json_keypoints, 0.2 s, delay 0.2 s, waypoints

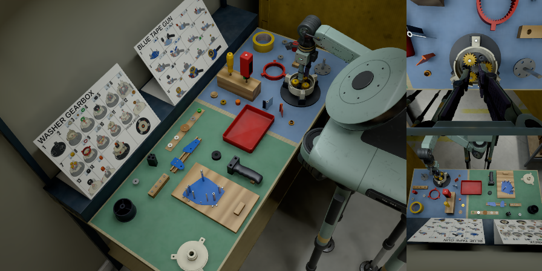R 465 -365 116, 0 0 -100, 0 -100 0, 18. Base. Camera 39 795 1343, 40 -45 -80, -82 -56 -10
{"arm": {"points": [465.1, -364.9, 235.5, 465.3, -345.7, 115.6, 465.1, -383.9, 115.5]}, "base": [0.0, 0.0, 0.000]}

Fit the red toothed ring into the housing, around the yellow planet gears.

{"arm": {"points": [554.8, -392.6, 233.7, 559.4, -345.8, 113.7, 551.0, -439.3, 113.7]}, "base": [0.2, 0.1, 0.000]}
